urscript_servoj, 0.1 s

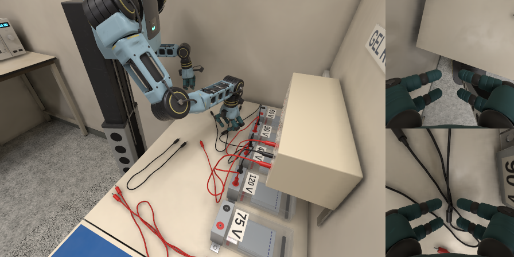R joints 28 17 -56 83 32 -85 92, 422 -65 20, 2 2 -100, 74 -68 0, 21, tips 19 -19 108, 19 18 108, -19 19 108, -19 -18 108. L joints -47 4 2 137 4 -82 88, 225 247 56, 14 -1 -99, -6 -100 1, 24, tips 19 20 109, 19 -20 109, -19 -20 109, -19 20 109. Torso joints 884. Base. Camera 312 -768 580, -6 78 -63, 100 7 -2
servoj([0.4807, 0.2889, -0.9861, 1.4545, 0.5508, -1.4828, 1.6110]) # right
rq_move(208) # right
set_thumb([0.019, -0.019, 0.108]) # right
set_index([0.019, 0.018, 0.108]) # right
set_middle([-0.019, 0.019, 0.108]) # right
set_ring([-0.019, -0.018, 0.108]) # right
servoj([-0.8196, 0.0620, 0.0338, 2.3843, 0.0767, -1.4267, 1.5328]) # left
rq_move(201) # left
set_thumb([0.019, 0.020, 0.109]) # left
set_index([0.019, -0.020, 0.109]) # left
set_middle([-0.019, -0.020, 0.109]) # left
set_ring([-0.019, 0.020, 0.109]) # left
set_torso([0.884])
set_base([0.000, 0.000, 0.0000])

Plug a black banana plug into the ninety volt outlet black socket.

servoj([0.4143, 0.3598, -0.9602, 1.5523, 0.5369, -1.3746, 1.6189]) # right
rq_move(230) # right
set_thumb([0.019, -0.013, 0.105]) # right
set_index([0.019, 0.009, 0.103]) # right
set_middle([-0.019, 0.010, 0.103]) # right
set_ring([-0.019, -0.009, 0.103]) # right
servoj([-0.8207, 0.0619, 0.0331, 2.3849, 0.0751, -1.4261, 1.5333]) # left
set_middle([-0.019, -0.021, 0.109]) # left
set_ring([-0.019, 0.021, 0.109]) # left
set_base([0.000, 0.000, 0.0005])
